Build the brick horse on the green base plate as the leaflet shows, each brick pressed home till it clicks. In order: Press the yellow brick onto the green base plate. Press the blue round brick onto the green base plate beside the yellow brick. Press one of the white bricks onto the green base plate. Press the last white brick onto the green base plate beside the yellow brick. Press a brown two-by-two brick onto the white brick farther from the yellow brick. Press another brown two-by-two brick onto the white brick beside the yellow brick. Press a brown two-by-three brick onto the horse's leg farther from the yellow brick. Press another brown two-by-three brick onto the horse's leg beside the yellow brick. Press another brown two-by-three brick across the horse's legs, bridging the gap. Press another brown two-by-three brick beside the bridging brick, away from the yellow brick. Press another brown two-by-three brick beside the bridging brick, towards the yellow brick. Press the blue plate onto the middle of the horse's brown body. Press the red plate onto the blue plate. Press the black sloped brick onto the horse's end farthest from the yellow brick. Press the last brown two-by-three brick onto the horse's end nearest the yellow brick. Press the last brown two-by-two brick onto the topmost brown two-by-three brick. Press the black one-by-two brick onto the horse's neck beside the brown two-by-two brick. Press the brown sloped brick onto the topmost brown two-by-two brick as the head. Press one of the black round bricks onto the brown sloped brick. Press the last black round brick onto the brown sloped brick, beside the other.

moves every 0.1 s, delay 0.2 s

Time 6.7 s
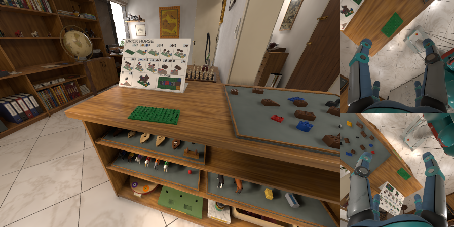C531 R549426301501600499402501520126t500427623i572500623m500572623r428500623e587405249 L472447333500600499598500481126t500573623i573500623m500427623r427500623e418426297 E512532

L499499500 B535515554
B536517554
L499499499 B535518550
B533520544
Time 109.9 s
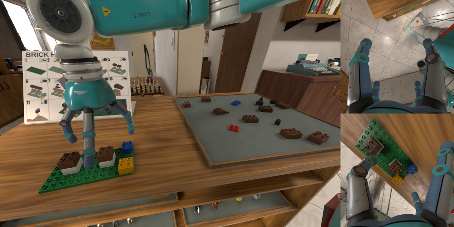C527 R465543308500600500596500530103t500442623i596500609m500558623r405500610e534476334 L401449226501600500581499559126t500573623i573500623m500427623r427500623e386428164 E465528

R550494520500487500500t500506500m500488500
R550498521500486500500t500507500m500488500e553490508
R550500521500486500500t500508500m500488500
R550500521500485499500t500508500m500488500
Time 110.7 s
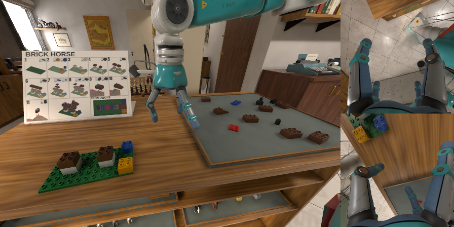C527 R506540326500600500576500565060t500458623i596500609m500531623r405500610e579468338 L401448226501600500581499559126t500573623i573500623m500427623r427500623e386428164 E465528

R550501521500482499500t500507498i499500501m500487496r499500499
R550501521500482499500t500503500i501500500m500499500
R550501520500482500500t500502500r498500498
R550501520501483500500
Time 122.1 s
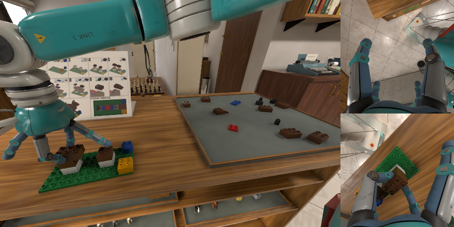C527 R441554302500600500475500597024t500481622i597500607m500519622r408500612e510483318 L401449226501600500581500559126t500573623i573500623m500427623r427500623e386428164 E465528

hold
hold
Rt500523487m500468478r497500497
Rt500508497i501500500m500487495r498500499
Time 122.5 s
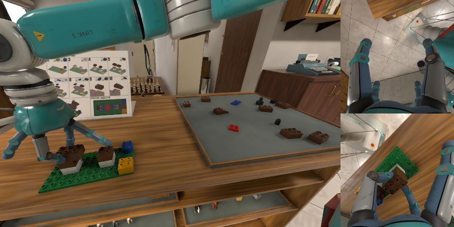C527 R441553302500600500475500597024t500481622i597500607m500519622r408500612e510483318 L401448226501600500581500559126t500573623i573500623m500427623r427500623e386428164 E465528

Rt500499500i499500500m500501500r501500500
Rt500498500i499500500m500502500r501500500
Rt500497500m500502500
Rt500496500m500503500r499500500
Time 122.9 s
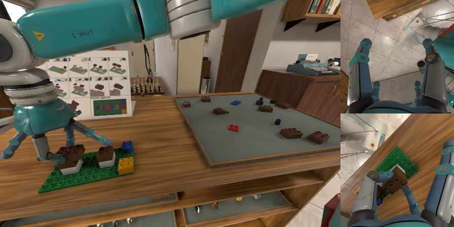C527 R441553301500600500475500597028t500479623i597500607m500521623r408500612e510483318 L401448226501600500581500559126t500573623i573500623m500427623r427500623e386428164 E465528

Rt500494500i503500498m500506500r497500498
Ri503500499m500506500r497500498
Rr497500498
Rt500499501m500502501
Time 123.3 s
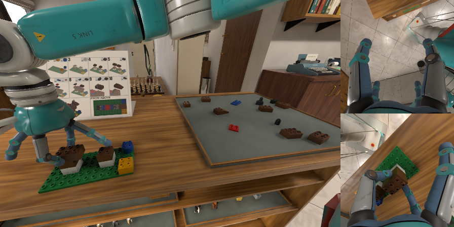C527 R441554301500600500475500597037t500474623i596500608m500525622r407500611e510483318 L401448226501600500581500559126t500573623i573500623m500427623r427500623e386428164 E465528

R500498500r499500499
R500494499r499500499
R500488499
R502480500500501500500
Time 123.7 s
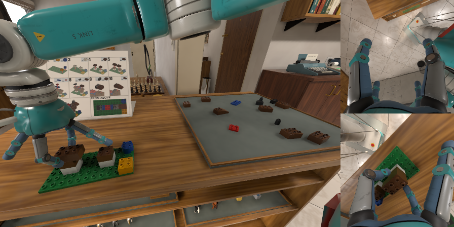C527 R441553301500600500475500597043t500472623i597500608m500528623r405500610e510483318 L401448226501600500581500559126t500573623i573500623m500427623r427500623e386428164 E465528

R506473501500503500500r498500498
R521471504500509500500
R537475507500516500500
R547483511500521500500
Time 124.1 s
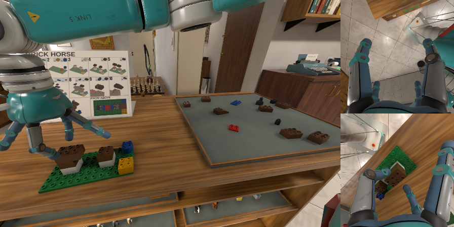C527 R442546302500600500477500597042t500472623i597500608m500528623r405500610e511479320 L401448226501600500581500559126t500573623i573500623m500427623r427500623e386428164 E465528

R551491513500523500500
R552496514500524499500
R552499515499526499500
R551500516499528500500
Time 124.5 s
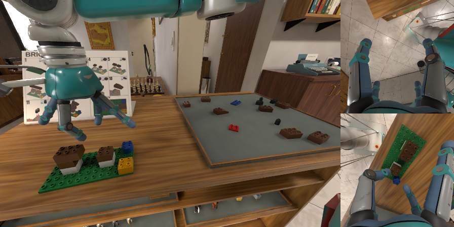C527 R463539307499600500510500599042t500472623i597500608m500528623r406500610e533473334 L401448226501600500581499559126t500573623i573500623m500427623r427500623e386428164 E465528

R551500516500529500500
R551500516500531499500
R550500517499532499500
R550501517499533500500
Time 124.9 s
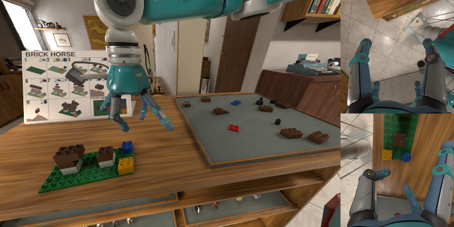C527 R485539314499600500550500586042t500472623i597500608m500528623r406500610e555471339 L401448226501600500581499559126t500573623i573500623m500427623r427500623e386428164 E465528

R550501517500534500500e554491496
R551501517500534500500
R551501516500534499500
R551501515500535499500
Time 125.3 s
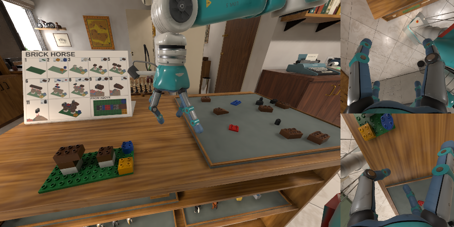C527 R507540322499600500586501552042t500472623i597500608m500528623r406500610e579468338 L401449226501600500581500559126t500573623i573500623m500427623r427500623e386428164 E465528

R550501515500535500500
R551501515500535500500
R552500514499535500500
R552500512499534500500
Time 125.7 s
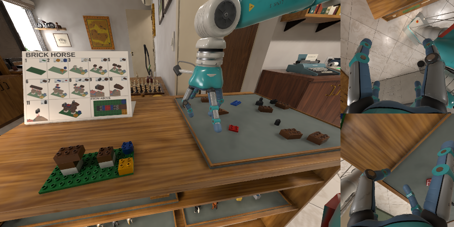C527 R529541329500600500600500501042t500472623i597500608m500528623r406500610e601464329 L401449226501600500581500559126t500573623i573500623m500427623r427500623e386429164 E465528

R552501511500533500500
R552501509500533500500
R552500507500532500500
R553500506500531500500
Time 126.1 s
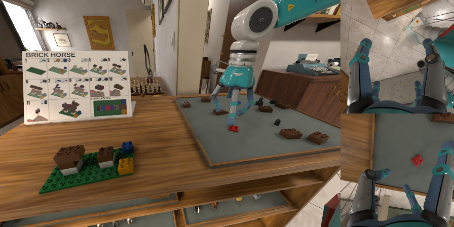C527 R549542334500600500591500458042t500472623i597500608m500528623r406500610e614459319 L401449226501600500581500559126t500573623i573500623m500427623r427500623e386429164 E465528

R554500504500529500500
R553500502500527500500e516484467
R553500500500526500500
R552502497500525500500r497500497
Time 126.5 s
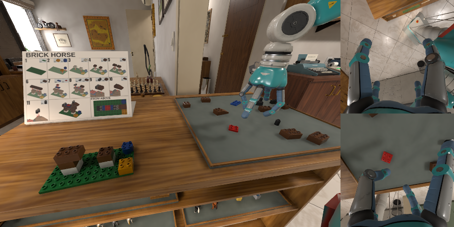C527 R574542337500600500557500418042t500472623i597500608m500528623r406500610e626448301 L401449226501600500581500559126t500573623i573500623m500427623r427500623e386429164 E465528

R552505494500523499500
R545508494500519500500
R536511494500515500500
R523514496500510500500
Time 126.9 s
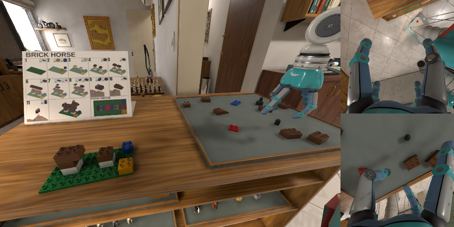C527 R597544335500600500525500403042t500472623i597500608m500528623r405500610e629443290 L401449226501600500581500559126t500573623i573500623m500427623r427500623e386428164 E465528

R512514498500506500500
R505510499
R501505499500501499500
hold
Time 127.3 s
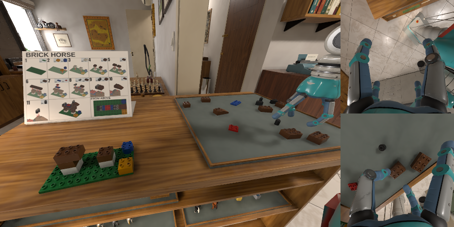C527 R605550334500600500511500401042t500472623i597500608m500528623r405500610e629443290 L401449226501600500581500559126t500573623i573500623m500427623r427500623e386428164 E465528

R500500500500500500500
R500499500
hold
R500500500
